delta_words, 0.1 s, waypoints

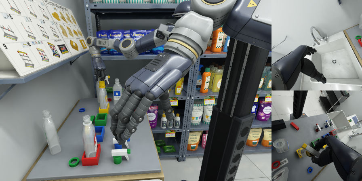R -242 276 979, -16 96 23, 53 28 -80, 25, tips 15 26 124, 23 65 126, 7 67 125, -10 40 66, -21 39 60. L 18 164 250, 0 100 0, 91 0 41, 96, tips 15 12 123, 21 -106 124, 4 -106 125, -13 -107 122, -28 -104 102. Base. Camera 563, 0 36 93, 100 1 0

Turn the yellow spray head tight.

R down 4 cw 1 close 9t500504500i500493500m500495500r500500499l501500500 L right 0 tipaway 0 B500500500
